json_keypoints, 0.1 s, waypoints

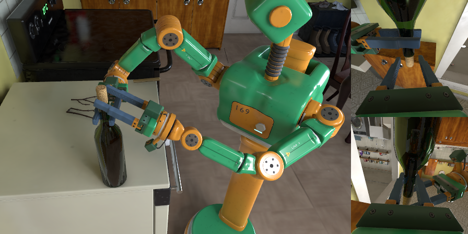R 470 -254 258, 80 61 0, -61 79 -1, 28. L 455 -257 319, 39 -85 35, 91 41 -1, 50. Camera 782 184 717, -62 -44 -65, -61 79 5
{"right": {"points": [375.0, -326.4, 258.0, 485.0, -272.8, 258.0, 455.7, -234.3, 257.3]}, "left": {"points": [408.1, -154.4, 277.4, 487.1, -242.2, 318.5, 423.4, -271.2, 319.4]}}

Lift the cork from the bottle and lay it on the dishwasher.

{"right": {"points": [374.7, -326.4, 258.6, 476.3, -261.8, 257.5, 464.2, -245.8, 257.3]}, "left": {"points": [411.0, -157.6, 280.6, 475.0, -252.2, 321.5, 442.3, -267.3, 322.0]}}
